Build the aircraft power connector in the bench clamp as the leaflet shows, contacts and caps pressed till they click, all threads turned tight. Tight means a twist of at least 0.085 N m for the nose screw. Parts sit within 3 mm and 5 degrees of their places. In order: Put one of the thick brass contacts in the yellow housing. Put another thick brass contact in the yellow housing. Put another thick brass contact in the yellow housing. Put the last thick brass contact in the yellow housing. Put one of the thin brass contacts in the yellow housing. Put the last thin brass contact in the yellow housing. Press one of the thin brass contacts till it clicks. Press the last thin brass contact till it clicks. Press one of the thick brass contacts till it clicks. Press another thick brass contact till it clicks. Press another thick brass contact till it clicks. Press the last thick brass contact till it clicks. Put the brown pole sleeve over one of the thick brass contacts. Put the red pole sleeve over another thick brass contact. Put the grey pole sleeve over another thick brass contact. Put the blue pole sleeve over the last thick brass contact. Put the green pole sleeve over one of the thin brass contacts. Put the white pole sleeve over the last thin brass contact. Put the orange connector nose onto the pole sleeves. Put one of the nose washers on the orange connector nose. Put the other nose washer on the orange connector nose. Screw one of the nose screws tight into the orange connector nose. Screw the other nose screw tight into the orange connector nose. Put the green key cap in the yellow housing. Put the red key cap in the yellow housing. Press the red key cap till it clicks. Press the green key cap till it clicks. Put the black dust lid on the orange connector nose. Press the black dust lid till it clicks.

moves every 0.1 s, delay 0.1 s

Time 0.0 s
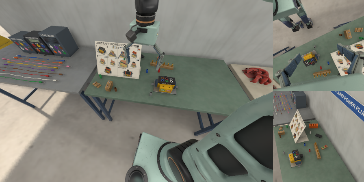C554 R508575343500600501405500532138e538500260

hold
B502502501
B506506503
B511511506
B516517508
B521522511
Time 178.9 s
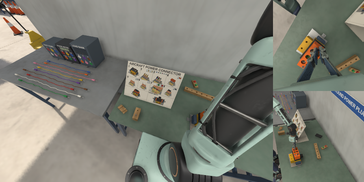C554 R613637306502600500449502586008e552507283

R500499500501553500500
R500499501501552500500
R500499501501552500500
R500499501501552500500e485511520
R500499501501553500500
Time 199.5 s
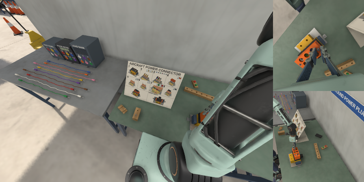C554 R613637306503600500424502565017e554506280

R500500500499446500500
R500500500499447500500
R500500500499447500500
R500500500499446500500
R500500500499446500500
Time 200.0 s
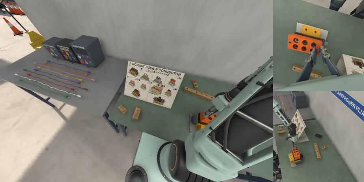C554 R613637306503600500404503471017e557505275

R500500500499450500500
R500500500499469500500
R500500500500488500500
hold
hold
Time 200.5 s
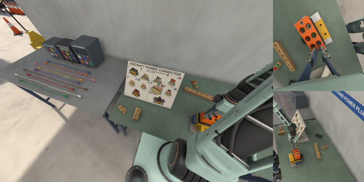C554 R613637306503600500445502417017e560505272

R500500500500501500483
hold
hold
hold
hold
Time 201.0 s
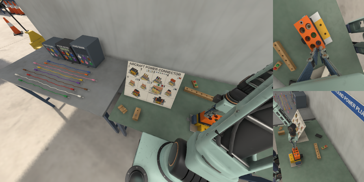C554 R613637306503600500444502417009e560505272

hold
R500499500500503500500
R500499500500522500500
R500499500501541500500e493501507
R500499500501550500500
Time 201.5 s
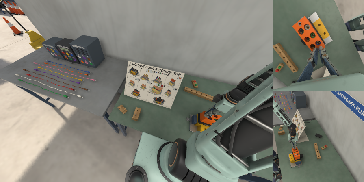C554 R613637306503600500433502426008e559505273

R500499500501552500500
R500499500501552500500
R500499500501553500500
R500499500501553500500
R500499500501553500500
